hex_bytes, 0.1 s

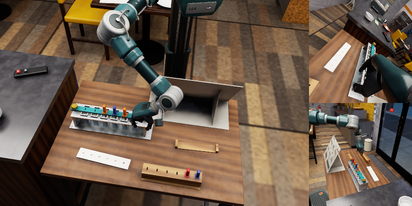R -20 920 672, -1 100 0, -97 -1 25, 22, tips 15 21 124, 15 72 126, 6 43 74, -10 40 66, -21 40 59. Base. Camera 1099, 3 75 66, 100 -4 0

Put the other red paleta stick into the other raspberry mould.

89672F8307FF7F75E6C75800800800800800800800800800800800800800800800800800800
